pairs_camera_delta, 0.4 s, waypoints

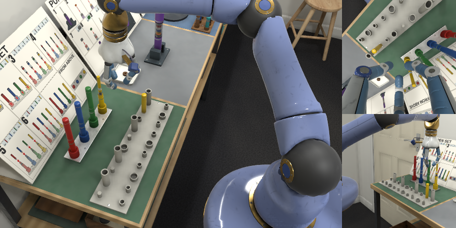R -150 -96 905, -8 65 75, -99 -1 -10, 27, tips 0 -22 147, 19 11 147, -18 11 146. Base. Camera 801, 7 -65 -75

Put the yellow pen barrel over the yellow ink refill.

position x=+49 y=+10 z=+46 rotation rx=+4.7 ry=-35.1 rz=-41.3 grip=+1 thumb thumb_x=+0 thumb_y=+0 thumb_z=+0 index index_x=+0 index_y=+0 index_z=+0 middle middle_x=+0 middle_y=+1 middle_z=+0 | base forward=+0 left=+0 turn_left=+0.0
